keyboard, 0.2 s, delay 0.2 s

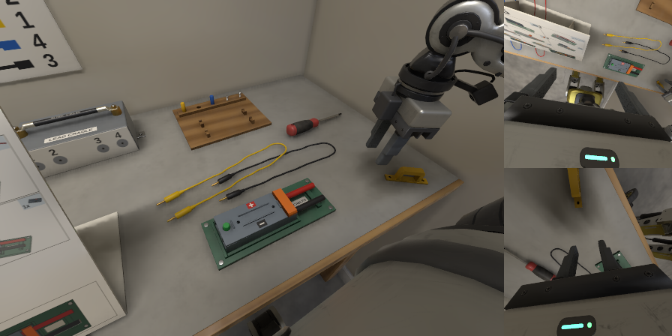R 245 282 309, -5 100 0, 2 0 -100, 38. L -209 -21 140, 0 100 0, 86 0 51, 110. Base. Head -30 47. Camera 374, 0 73 68, 100 0 0

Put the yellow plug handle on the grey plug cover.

R> d33 f8 e3 l1 x6
